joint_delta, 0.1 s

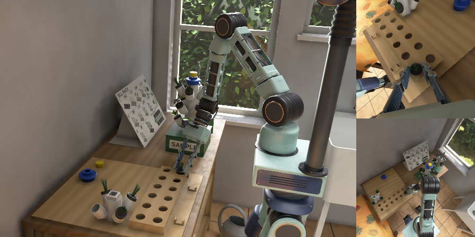R joints 34 42 -4 129 68 40 -166, 383 -73 70, 25 52 -82, 90 -43 0, 38. Torso joints 438. Base. Camera 128 1213 790, 20 -91 -36, -97 -23 5

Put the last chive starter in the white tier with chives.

R497489497504493504510498 B500500500
